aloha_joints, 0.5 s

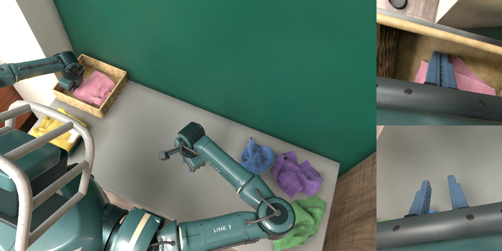R joints 103 59 -104 126 -86 84 -80, 360 -220 939, 0 0 -100, 56 83 0, 30. L joints 84 47 -108 74 79 -72 -58, 537 386 800, 4 24 -97, 100 0 4, 2. Torso joints 369. Base. Camera -15 -329 1911, 46 15 -88, 39 -92 5
[1.473, 0.829, -1.888, 1.294, 1.370, -1.258, -1.013, 0.02, 1.794, 1.030, -1.814, 2.206, -1.509, 1.466, -1.394, 0.27, 0.369, 0.000, 0.000, 0.000]

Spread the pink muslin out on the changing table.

[1.499, 0.845, -1.878, 1.327, 1.373, -1.296, -1.010, 0.00, 1.794, 1.030, -1.813, 2.206, -1.509, 1.467, -1.394, 0.27, 0.369, 0.000, 0.000, 0.000]
